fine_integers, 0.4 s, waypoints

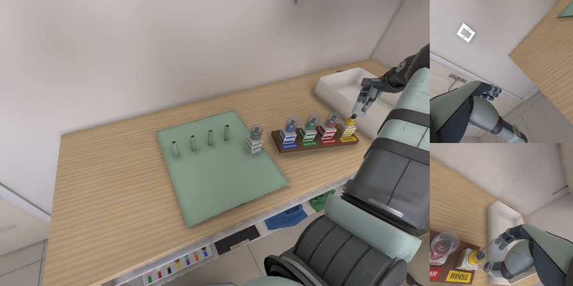R 309 -769 178, 0 0 -100, 63 -77 1, 34, tips 13 11 104, 20 59 105, 5 57 105, -9 36 47. L 457 325 204, 0 0 -100, -100 0 0, 81, tips 13 10 103, 18 -89 104, 3 -89 105, -11 -90 102. Base. Head -33 48. Camera 119 -45 600, 56 -36 -75, -54 -84 0
30881,-76942,17819,29546,10538,34,3416,1257,1116,10447,2011,5869,10518,544,5713,10525,-869,3648,4655,45712,32534,20384,22206,-22211,-32,8060,1262,1028,10332,1775,-8898,10428,336,-8947,10526,-1055,-9014,10208,0,0,0,-5742,8448

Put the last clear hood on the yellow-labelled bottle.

31244,-77097,16436,29504,10524,36,1961,1358,2622,10245,1905,5119,10331,515,5093,10274,-867,3652,4647,45710,32576,20371,22206,-22211,-9,8060,1259,1026,10332,1776,-8897,10428,336,-8946,10526,-1057,-9014,10208,-6,-46,-2,-5742,8448
